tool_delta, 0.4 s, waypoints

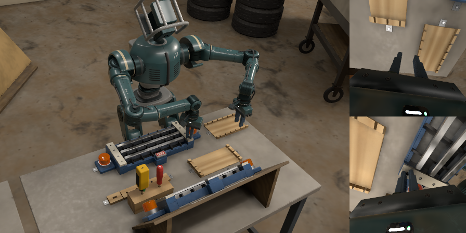R 157 1220 1413, -1 100 0, -95 -1 32, 8. L 414 1165 1478, 0 100 0, -43 0 90, 30. Base. Camera 1296, 4 61 79, 100 -7 0

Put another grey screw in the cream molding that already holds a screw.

R500499501500500500514 L500500500 B500500500
